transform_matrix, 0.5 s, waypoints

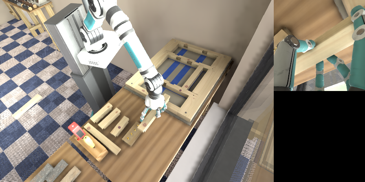R 550 -261 120, 0 0 -100, 96 -28 0, 35, tips 0 -27 146, 91 -30 144, 14 21 146, -14 21 146, -90 -30 145. Base. Camera 714 -716 900, -32 55 -77, 92 37 -11
matrix: 0.275 0.961 0.002 0.550 0.961 -0.275 -0.004 -0.261 -0.003 0.003 -1.000 0.120; gripper: 0.035; thumb: 0.000 -0.027 0.146; index: 0.091 -0.030 0.144; middle: 0.014 0.021 0.146; ring: -0.014 0.021 0.146; little: -0.090 -0.030 0.145
base: 0.000 0.000 0.000

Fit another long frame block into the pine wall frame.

matrix: 0.284 0.959 0.001 0.558 0.959 -0.284 -0.004 -0.133 -0.003 0.002 -1.000 0.123; gripper: 0.020; thumb: 0.000 -0.004 0.133; index: 0.090 -0.029 0.145; middle: 0.011 0.000 0.136; ring: -0.011 0.001 0.137; little: -0.089 -0.029 0.145
